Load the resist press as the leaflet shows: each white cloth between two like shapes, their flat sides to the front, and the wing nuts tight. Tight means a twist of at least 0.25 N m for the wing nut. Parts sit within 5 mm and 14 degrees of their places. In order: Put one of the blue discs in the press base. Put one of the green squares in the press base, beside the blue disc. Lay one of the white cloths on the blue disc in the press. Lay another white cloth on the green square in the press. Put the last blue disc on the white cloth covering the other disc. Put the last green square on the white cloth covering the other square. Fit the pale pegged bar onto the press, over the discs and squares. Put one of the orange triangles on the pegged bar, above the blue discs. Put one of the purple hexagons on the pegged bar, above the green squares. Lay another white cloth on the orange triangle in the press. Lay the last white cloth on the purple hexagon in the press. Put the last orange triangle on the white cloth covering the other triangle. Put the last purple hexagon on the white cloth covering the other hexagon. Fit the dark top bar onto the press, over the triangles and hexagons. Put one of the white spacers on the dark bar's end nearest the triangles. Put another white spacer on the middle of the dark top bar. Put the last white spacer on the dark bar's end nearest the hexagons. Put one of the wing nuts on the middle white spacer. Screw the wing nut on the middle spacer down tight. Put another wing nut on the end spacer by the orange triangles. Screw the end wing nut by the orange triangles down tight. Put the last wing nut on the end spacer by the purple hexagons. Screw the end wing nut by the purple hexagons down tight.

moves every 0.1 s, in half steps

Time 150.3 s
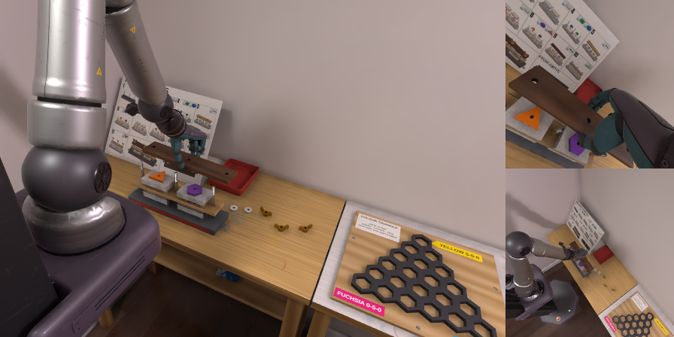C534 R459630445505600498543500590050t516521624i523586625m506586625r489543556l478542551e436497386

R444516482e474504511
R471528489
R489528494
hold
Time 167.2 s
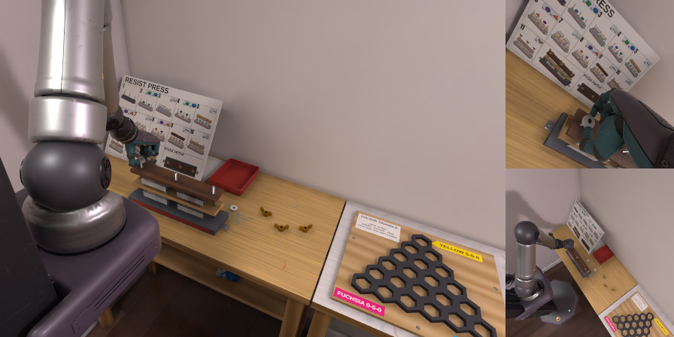C534 R425642457501600500541499591010t517529606i518562607m506545562r490542556l478542551e428508404

hold
hold
R500510498
R500520498
R500526498i501494497r500501500
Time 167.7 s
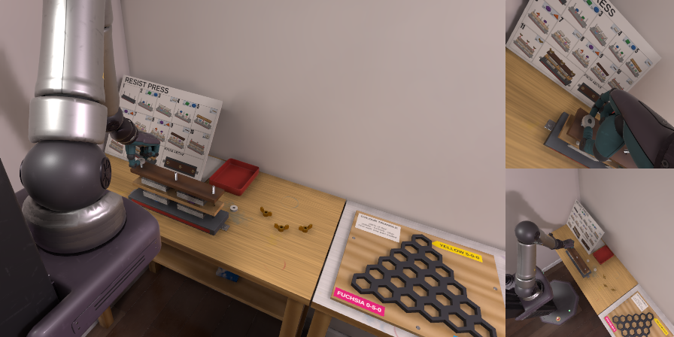C534 R425644457501600501541499591010t517529606i518562607m506545562r490542556l478542551e428509405

R502524498
R502516498
hold
hold
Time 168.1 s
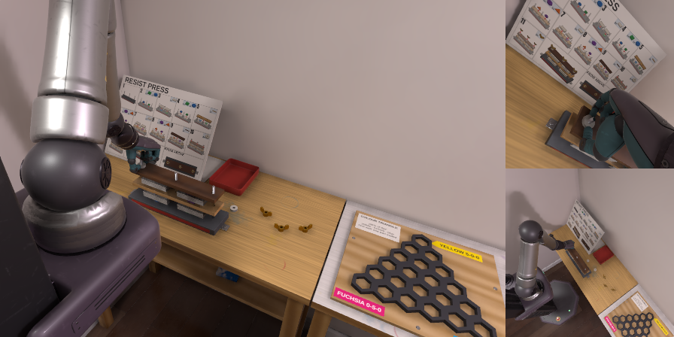C534 R425647457501600500541499591010t517529606i518562607m506545562r490543556l478542551e429511408

hold
Rt500501499i501495498
R502496498t500501500i500498500
Rt500499500i500501500
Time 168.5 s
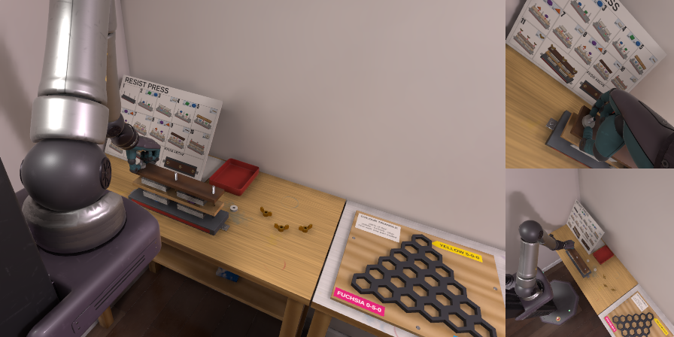C534 R425647457501600501541499591010t517529606i518562608m506545562r490543556l478542551e429511408

R502494498t500497500i500503500
R502480498t499494499i499505499
R506460497t499492499i499511499m500499505r500498503l500498504
R531442494500494500500t500495500i499508500m500498507r500498506l500499503
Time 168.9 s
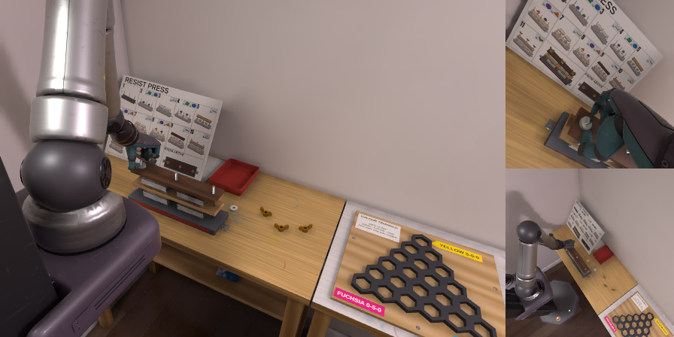C534 R426644457501600501541499591021t516521606i517571607m506544565r490541558l478541553e428509406

R563438488500484500500t500498501m500498508r500500505l501498506
R595454486500474500500m500500506r500500503l501500503
R613476482500464500500m500501504r500500502l500500503
R619494483500458500500m500501503r500500502l500500502
